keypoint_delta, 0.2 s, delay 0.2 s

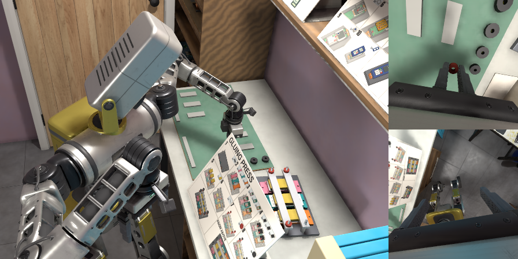R -72 792 581, 0 100 0, -60 0 -80, 110. L 204 1138 1220, 0 100 0, 25 0 -97, 20. Base. Camera 1211, 3 66 75, 100 -5 0

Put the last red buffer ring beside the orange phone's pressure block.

R500500500 L552455420497501508501501492
